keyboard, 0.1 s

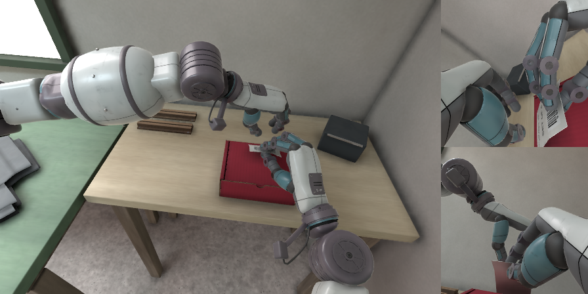R 125 381 377, -41 38 83, 17 -86 48, 0, tips 20 48 153, 30 63 153, 5 66 153. L 134 384 464, 21 94 28, -95 27 -17, 24, tips 21 -36 153, 30 -80 154, 6 -81 154. Base. Camera 522, 2 70 71, 100 -3 0

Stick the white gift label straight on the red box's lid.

R> f8 s3 L> a1 f7 s4
